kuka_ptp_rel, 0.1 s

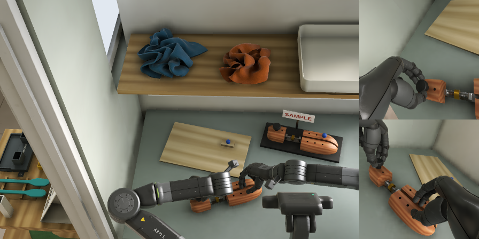R joints 108 21 -89 107 -106 43 -125, 467 133 55, -17 37 -91, 69 71 16, 12, tips 16 33 125, 24 61 125, 6 61 125, -10 40 66, -21 39 60. L joints 146 59 -116 137 83 -107 128, 410 295 77, 0 1 -100, -52 -85 0, 21, tips 15 -31 124, 24 -67 125, 6 -67 124, -10 -41 63, -21 -39 57. Torso joints 126. Base. Camera -465 142 1580, 62 13 -77, 11 -99 -8

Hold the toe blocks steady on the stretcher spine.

R: PTP_REL {A1 -0.03, A2 0.04, A3 0.00, A4 -0.04, A5 0.06, A6 -0.04, A7 -0.10}
R: GRIP(21.3)
R: SET_thumb({thumb_x -0.7, thumb_y -1.3, thumb_z 0.5})
L: PTP_REL {A1 0.05, A2 5.67, A3 1.17, A4 1.34, A5 -2.37, A6 5.52, A7 -13.96}
L: GRIP(5.5)
L: SET_ring({ring_x 0.0, ring_y 0.1, ring_z -1.8})
L: SET_little({little_x -0.1, little_y -0.2, little_z -1.3})
